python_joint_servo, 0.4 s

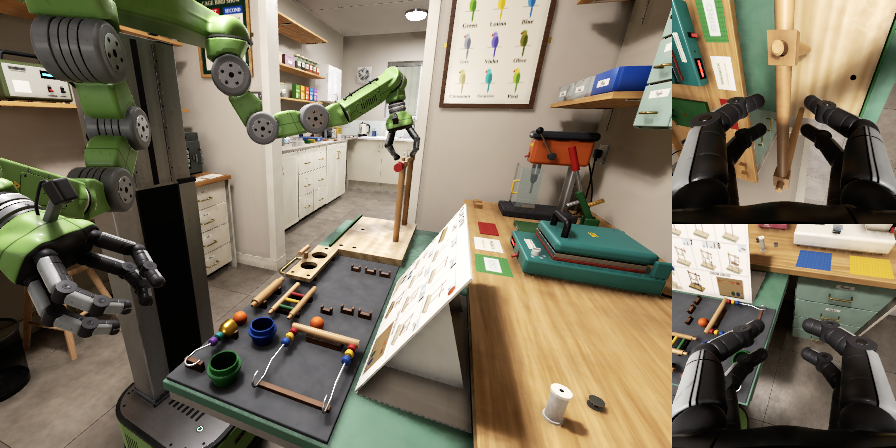R joints 54 -29 62 80 88 -111 63, 471 -398 246, 77 28 -58, 34 -94 0, 39, tips 18 -28 147, 18 27 146, -18 28 146, -18 -27 146. L joints 41 29 60 32 64 -140 22, 545 553 343, 25 2 -97, -96 -9 -26, 41, tips 19 28 146, 18 -29 147, -18 -28 146, -18 28 147. Torso joints 731. Base. Camera 833 -573 462, -42 85 -33, 89 45 3
right.servo_j([0.945, -0.512, 1.086, 1.397, 1.534, -1.935, 1.107])
right.gripper.move(0.039)
right.move_thumb(0.018, -0.028, 0.147)
right.move_index(0.018, 0.027, 0.146)
right.move_middle(-0.018, 0.028, 0.146)
right.move_ring(-0.018, -0.027, 0.146)
left.servo_j([0.720, 0.509, 1.046, 0.563, 1.110, -2.449, 0.392])
left.gripper.move(0.041)
left.move_thumb(0.019, 0.028, 0.146)
left.move_index(0.018, -0.029, 0.147)
left.move_middle(-0.018, -0.028, 0.146)
left.move_ring(-0.018, 0.028, 0.147)
torso.move(0.731)
base.move(0.000, 0.000, 0.000)

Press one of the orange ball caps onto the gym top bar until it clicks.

right.servo_j([0.945, -0.513, 1.091, 1.397, 1.536, -1.939, 1.113])
right.move_index(0.018, 0.028, 0.146)
right.move_ring(-0.018, -0.028, 0.146)
left.servo_j([0.626, 0.272, 1.387, 0.551, 1.213, -2.565, 0.602])
left.gripper.move(0.042)
left.move_thumb(0.019, 0.029, 0.146)
left.move_middle(-0.018, -0.029, 0.146)
left.move_ring(-0.018, 0.029, 0.147)
torso.move(0.729)
